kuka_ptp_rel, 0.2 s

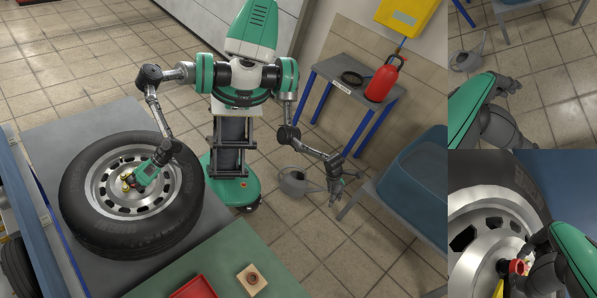R joints -52 128 48 84 64 -78 60, 583 -455 212, -23 -37 -90, 83 -56 2, 13, tips 16 26 124, 16 62 126, 7 45 62, -10 43 56, -23 42 51. L joints 52 -1 15 78 -31 -107 116, 618 372 131, 55 -10 -83, 55 -70 45, 96, tips 15 12 123, 21 -106 124, 4 -106 125, -13 -107 122, -28 -104 102. Torso joints 241. Base. Camera 1251 -294 1185, -66 14 -74, 8 99 11

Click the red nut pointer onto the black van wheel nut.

R: PTP_REL {A1 -0.15, A2 0.43, A3 -0.73, A4 -0.23, A5 0.21, A6 0.67, A7 0.48}
R: GRIP(0.0)
L: PTP_REL {A1 0.04, A2 0.00, A3 -0.01, A4 -0.09, A5 -0.01, A6 0.03, A7 0.03}
